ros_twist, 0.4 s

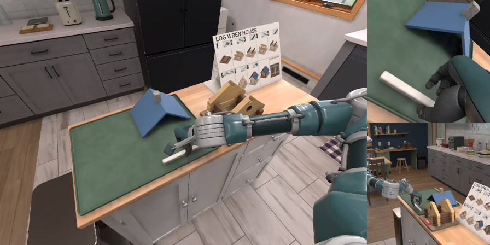R 454 -133 952, 0 1 -100, 98 19 0, 17, tips 15 25 124, 15 70 126, 6 43 74, -10 40 66, -21 39 60. Base. Head -18 46. Camera 129 -29 1450, 65 -21 -73, -31 -95 0

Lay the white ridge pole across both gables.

twist: {linear: {x: 0.002, y: 0.000, z: -0.027}, angular: {x: 0.00, y: 0.00, z: 0.00}}
gripper: {position: 0.008}
thumb: {thumb_x: 0.002, thumb_y: 0.018, thumb_z: -0.003}
index: {index_x: 0.004, index_y: -0.023, index_z: -0.005}
middle: {middle_x: 0.000, middle_y: 0.000, middle_z: -0.005}
ring: {ring_x: 0.000, ring_y: 0.000, ring_z: -0.005}
little: {little_x: -0.001, little_y: 0.000, little_z: -0.005}
cmd_vel: {linear: {x: 0.000, y: 0.000}, angular: {z: 0.000}}
head: {pan: 0.00, tilt: 0.00}
